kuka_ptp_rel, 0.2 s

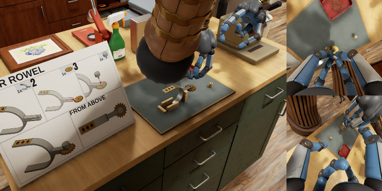R joints 44 27 -21 63 48 -113 -28, 594 -384 1072, -13 71 -69, 98 18 -1, 65, tips 0 -42 179, 109 0 179, 0 42 179, 26 0 113. L joints -9 25 -46 76 17 -94 161, 551 -150 1023, 0 0 -100, 31 -95 0, 15, tips 0 18 179, 17 0 179, 0 -17 178, -18 0 179. Torso joints 735. Camera -65 438 1572, 67 -41 -62, -52 -86 0

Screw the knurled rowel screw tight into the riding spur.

R: PTP_REL {A1 0.15, A2 -0.10, A3 0.06, A4 0.18, A5 -0.01, A6 0.06, A7 -0.26}
R: GRIP(64.7)
L: PTP_REL {A1 -0.26, A2 0.21, A3 0.09, A4 -0.88, A5 0.11, A6 0.65, A7 -0.08}
L: GRIP(0.2)
